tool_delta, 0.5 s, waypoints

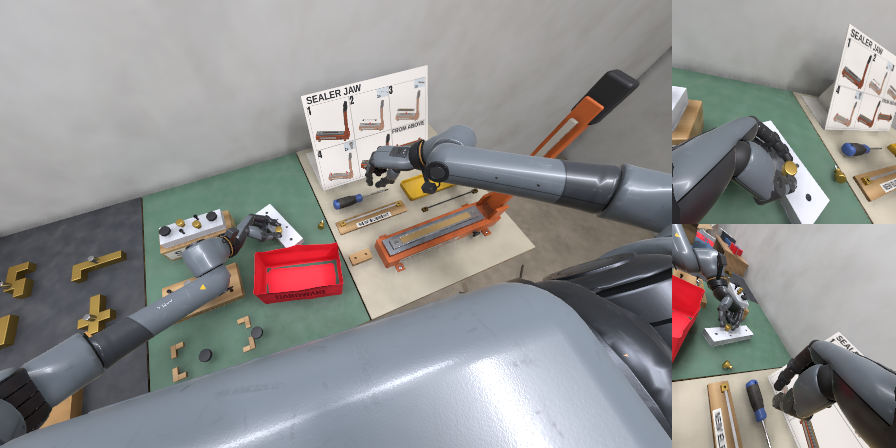R 106 542 440, -17 98 9, -87 -20 44, 0, tips 17 37 124, 24 56 125, 6 44 75, -13 40 67. L -179 673 362, 81 57 16, 32 -20 -93, 7, tips 16 -30 123, 25 -61 125, 6 -45 67, -13 -42 60. Base. Camera 718, 0 87 50, 100 0 0

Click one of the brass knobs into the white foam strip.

R500500500t500500500i500500500m500500500r500500500 L503501498500500500493t502496499i500504499r500500500 B500500500
